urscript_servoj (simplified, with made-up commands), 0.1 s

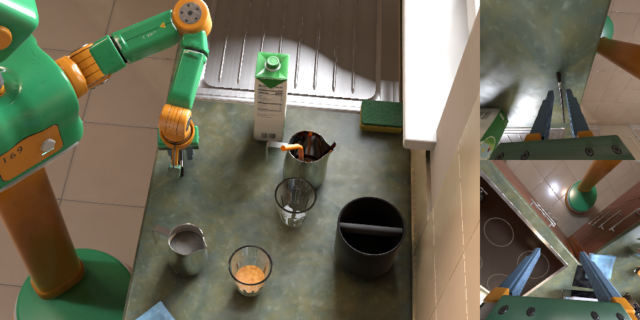R joints 151 44 -130 81 -52 104 -154, 347 -252 257, 0 0 -100, 0 100 0, 80. L joints -38 108 21 136 -87 83 17, 204 288 30, -24 17 -96, -60 -80 0, 24. Torso joints 824. Camera 1039 -220 1472, -43 35 -83, 63 78 0
right: servoj([2.6353, 0.7677, -2.2755, 1.4098, -0.9070, 1.8204, -2.6825])
right: rq_move(0)
left: servoj([-0.6551, 1.8841, 0.3589, 2.3686, -1.5260, 1.4554, 0.2966])
left: rq_move(179)
set_torso([0.824])

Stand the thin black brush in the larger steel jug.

right: servoj([2.6363, 0.7688, -2.2756, 1.4113, -0.9068, 1.8209, -2.6819])
left: servoj([-0.7231, 1.9000, 0.3499, 2.3533, -1.5756, 1.3874, 0.3063])
